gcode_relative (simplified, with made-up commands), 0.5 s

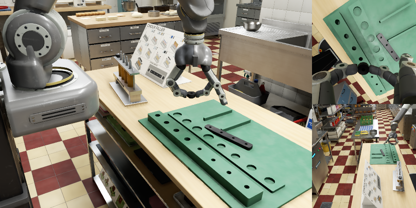R 487 -23 1018, 2 -1 -100, 85 -53 3, 23, tips 0 -26 157, 30 103 173, 0 21 160, -30 99 175. Base. Camera -19 -650 1375, 46 78 -44, 86 -51 0

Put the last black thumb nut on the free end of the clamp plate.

G91 G1 X-7.6 Y133.0 Z28.2 A0.2 B-0.1 C30.2 S8.7
